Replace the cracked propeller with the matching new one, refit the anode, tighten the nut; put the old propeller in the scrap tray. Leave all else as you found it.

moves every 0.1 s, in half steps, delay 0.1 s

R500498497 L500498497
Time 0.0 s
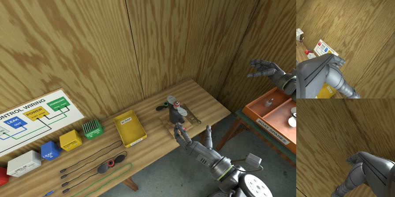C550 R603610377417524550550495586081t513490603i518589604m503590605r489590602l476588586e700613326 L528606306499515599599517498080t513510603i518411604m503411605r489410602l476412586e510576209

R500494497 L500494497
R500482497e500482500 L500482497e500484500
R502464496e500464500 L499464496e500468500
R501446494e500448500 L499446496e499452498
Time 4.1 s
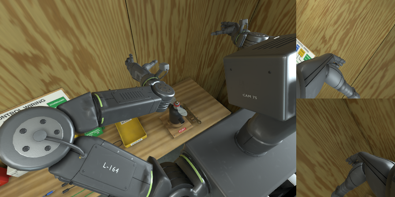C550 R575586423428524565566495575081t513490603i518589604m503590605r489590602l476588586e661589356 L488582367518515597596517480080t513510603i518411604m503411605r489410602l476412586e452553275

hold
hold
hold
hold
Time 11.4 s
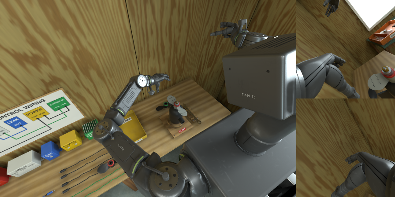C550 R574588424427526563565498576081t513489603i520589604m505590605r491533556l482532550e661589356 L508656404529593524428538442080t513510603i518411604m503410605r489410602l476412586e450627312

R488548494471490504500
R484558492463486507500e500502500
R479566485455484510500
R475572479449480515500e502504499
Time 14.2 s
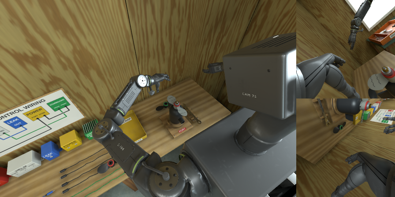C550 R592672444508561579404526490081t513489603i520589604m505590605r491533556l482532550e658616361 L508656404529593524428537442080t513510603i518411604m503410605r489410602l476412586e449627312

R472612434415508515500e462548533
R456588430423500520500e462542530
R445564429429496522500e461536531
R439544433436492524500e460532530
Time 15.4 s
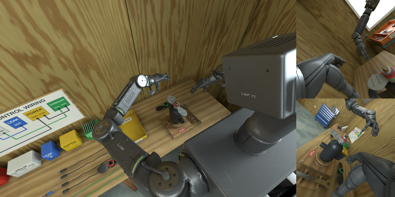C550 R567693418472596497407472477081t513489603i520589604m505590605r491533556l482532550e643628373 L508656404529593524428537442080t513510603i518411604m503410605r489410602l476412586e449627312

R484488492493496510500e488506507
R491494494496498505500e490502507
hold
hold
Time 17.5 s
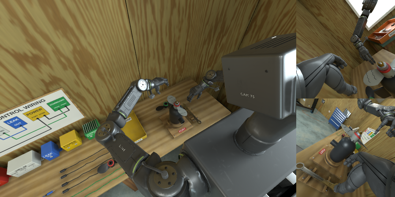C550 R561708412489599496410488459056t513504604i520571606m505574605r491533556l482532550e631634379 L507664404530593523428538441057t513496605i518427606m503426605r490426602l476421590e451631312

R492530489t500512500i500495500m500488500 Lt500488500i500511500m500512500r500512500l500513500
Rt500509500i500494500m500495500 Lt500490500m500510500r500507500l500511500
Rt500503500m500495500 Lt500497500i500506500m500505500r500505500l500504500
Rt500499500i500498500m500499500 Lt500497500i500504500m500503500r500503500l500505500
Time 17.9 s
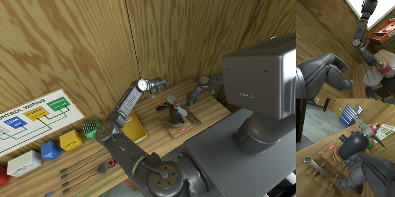C550 R559716410500600500413500451030t513519605i520561606m505560605r491533556l482532550e626636380 L507664404530593523428538441029t513482605i518440606m503441605r490440602l477437592e451631312

Rt501509497i500494498m500493498r500501499l501501499 Lt500496499i500504499r500503500
R497520490t500504499i500497499m500498499l501500500e488506501 Lt500499500i500501500l500502500
R498562477t501512497i500494498m500495498r500500498l501500499e476528495 Lt500493498i500504499m500502499l500501500
R499596471t499497501i500503501m500502501r500500501l500500501e462550488 Lt501483495i500509497m500505498
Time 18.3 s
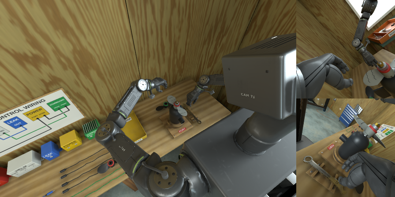C550 R559718410500600500413500451018t513525603i520555604m505556604r491534555l482533550e624637380 L507664404529593523428538441022t513478604i518444605m503444605r490443602l476441592e451631312

R499612476r500500501e450564482 Lt500500501i500499500m499500500
R499594486 Lt500505502m500498501
R500564493t500497501
R499536496
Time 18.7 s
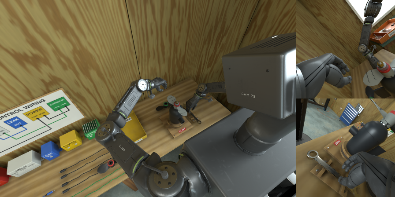C550 R559734407500600499413500451023t513522604i520557605m505557605r491534556l482533551e618645378 L507664404529593523428538441015t513474604i518446605m503445605r490444602l476442592e451631312

R499522496
R500518497
R500518497
R500514497
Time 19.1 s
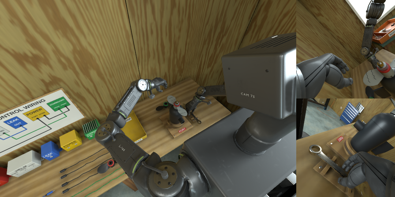C550 R559740406500600500413500451024t513521605i520558605m505558605r491534556l482533551e614650376 L508664403529593523428538441020t513477605i518444605m503444605r490444602l476442592e451631312

R500510497
hold
hold
hold
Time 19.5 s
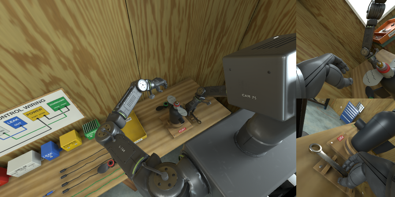C550 R558740406500600500413500451024t513521604i520557605m505557605r491534556l482533551e613650376 L507664403530593524428538441020t513477605i518444605m503444605r490444602l476442592e451631312

R500498497t499500500
R499488498
R499486498
hold
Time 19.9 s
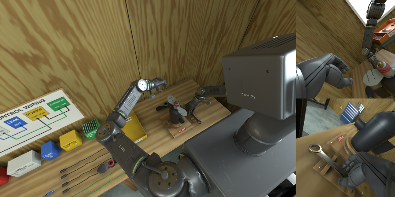C550 R558740407500600500413500451025t512521605i520558605m505558605r491534556l482533551e614650376 L507664404530593523428538441020t513477605i518444605m503444605r490444602l476442592e451631312

hold
R500494497
hold
hold
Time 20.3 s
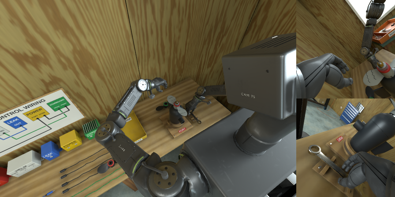C550 R558739407500600500413500451025t512521605i520558605m505558605r491534556l482533551e615649377 L507664403529593523428538441020t513477605i518444605m503444605r490444602l476442592e451631312

hold
Rt500503500i500497500m500497500
Rt500505500i500495500m500495500
Rt500505500i500495500m500495500
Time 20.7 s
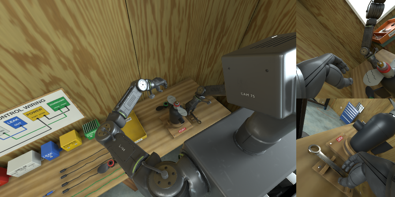C550 R558739407500600500413500451022t512522605i520556605m505556605r491534556l482533551e615649377 L507664404530593523428538441020t513477605i518444605m503444605r490444602l476442592e451631312

Rt500505500i500495500m500495500
Rt500499500i500495500m500495500
Rt500502499i500499499m500499499l500500499
Rt501508498i500498499m500498499r500500499
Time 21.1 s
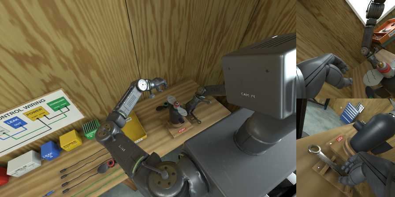C550 R558739407500600500413500451016t512523605i520551606m506551606r491534556l482533551e615649377 L507664403530593523428538441020t513477605i518444605m503444605r490444602l476442592e451631312

Rt501513497i499498499m500498499r500500497l501500498
Rt501511497i499497499m500497498l501500498
R500490497i499495499m499495498
R500482497r500500498l501500498
R500462497r500500498
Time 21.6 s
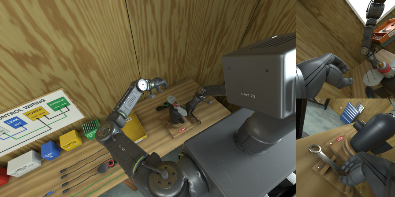C550 R558739407500600500413500451014t513526604i520553605m506553605r492534553l482533548e615649377 L507664404530593523428538441020t513477605i518444605m503444605r490444602l476442592e451631312

R503446498m500495498r500500498l500500498
R505420496e543450515
R506402495r500500498l500500498e549440516
R507388492e554434513
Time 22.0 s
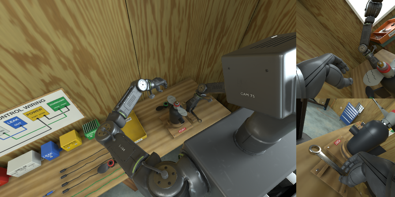C550 R559730407500600500413500451014t512526604i520552606m505552605r492534551l482533546e621644378 L507664404530593523428538441020t513477605i518444605m503444605r490444602l476442592e451631312

R509382489e554438505
R510378483r500501498l500501498e553438501
R511374477e552438497
R512372472e551438492
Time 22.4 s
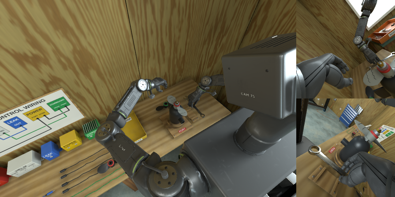C550 R560708405500600501413500451014t512526604i520552606m505552605r492534549l482534544e634629379 L507664404530593523428538441020t513477605i518444605m503444605r490444602l476442592e451631312

R512372466e551440488
R506378461r500501499l500501500
R500390453
R489410444497504500500
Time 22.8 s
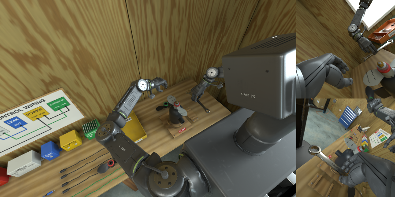C550 R562689401500600501413500451014t512526604i520552606m505552605r492535548l482534543e641621377 L508664404530593523428538441020t513477605i518444605m503444605r490444602l476442592e451631312

R477430435498508501500
R464452424498514501500
R455472414500518500500
R444490407500518500500
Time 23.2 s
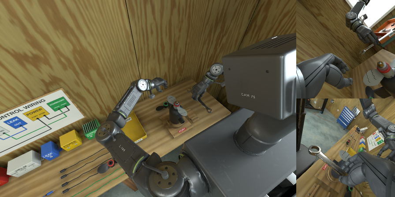C550 R559676390500600500411500455014t512526604i520552606m505552605r492535547l482535543e645617375 L508664404530593523428538441020t513477605i518444605m503444605r490444602l476442592e451631312

R438500402498518501500
R436504398498520501500
R436506398498520501500
R440508408498520501500e446524527
